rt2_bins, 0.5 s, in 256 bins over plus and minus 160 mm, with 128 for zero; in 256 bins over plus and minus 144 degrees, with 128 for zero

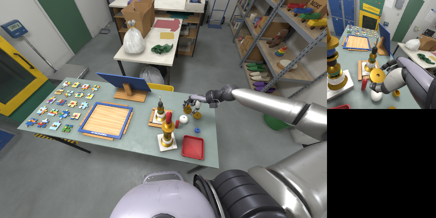R 424 -162 193, -28 42 -87, 83 56 0, 25, tips 13 14 105, 13 65 106, 6 38 53, -9 35 47. Base. Head -5 57. Camera 121 -9 680, 55 -5 -84, -9 -100 0

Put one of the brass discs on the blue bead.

0 102 78 57 128 128 118 225 128 128 128 128 128 128 128 128 128 128 128 128 128 128 128 128 128
